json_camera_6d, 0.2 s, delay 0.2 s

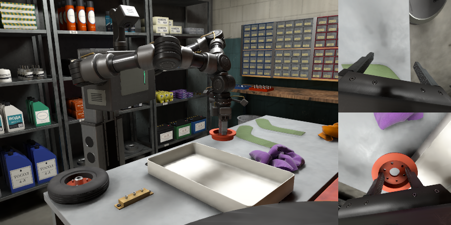R 227 86 1123, 3 97 23, -2 23 -97, 58. L 256 20 1389, 3 97 23, -36 -20 91, 110. Base. Camera 460, -3 -97 -23
{"right": {"position": [0.227, 0.086, 1.123], "rotation": [0.999, -0.025, -0.025, -0.019, 0.226, -0.974], "gripper": 0.058}, "left": {"position": [0.256, 0.020, 1.389], "rotation": [-0.934, 0.105, -0.340, -0.355, -0.202, 0.913], "gripper": 0.110}, "base": [0.000, 0.000, 0.000]}

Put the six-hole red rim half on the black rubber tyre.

{"right": {"position": [0.227, 0.086, 1.123], "rotation": [0.999, -0.027, -0.025, -0.018, 0.226, -0.974], "gripper": 0.062}, "left": {"position": [0.256, 0.020, 1.389], "rotation": [-0.934, 0.105, -0.340, -0.355, -0.202, 0.913], "gripper": 0.110}, "base": [0.000, 0.000, -0.046]}
